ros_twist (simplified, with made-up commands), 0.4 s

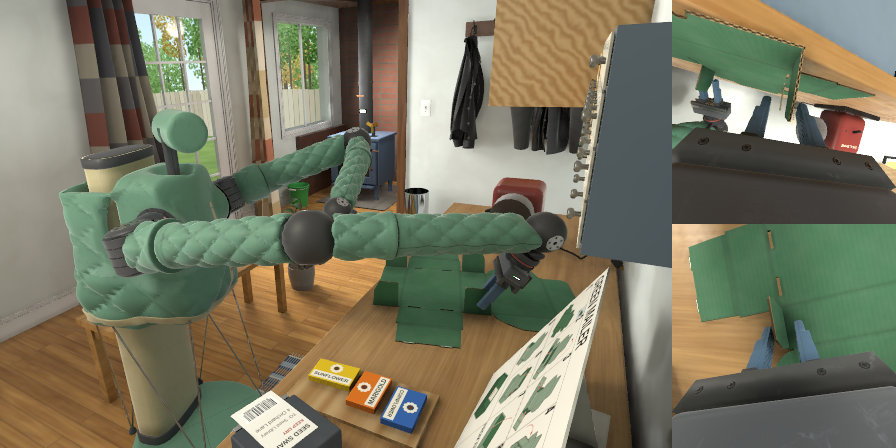R 944 -180 41, -54 0 -84, -1 100 0, 30. L 722 43 62, 88 -5 -48, 3 100 -5, 36. Base. Camera 852 -1141 570, -24 91 -34, 97 25 -4

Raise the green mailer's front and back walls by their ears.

right_twist: {linear: {x: 0.000, y: -0.003, z: -0.004}, angular: {x: -0.02, y: 0.02, z: 0.00}}
right_gripper: {position: 0.022}
left_twist: {linear: {x: -0.035, y: -0.003, z: -0.005}, angular: {x: 0.06, y: -0.17, z: 0.07}}
left_gripper: {position: 0.033}
cmd_vel: {linear: {x: 0.000, y: 0.000}, angular: {z: 0.000}}
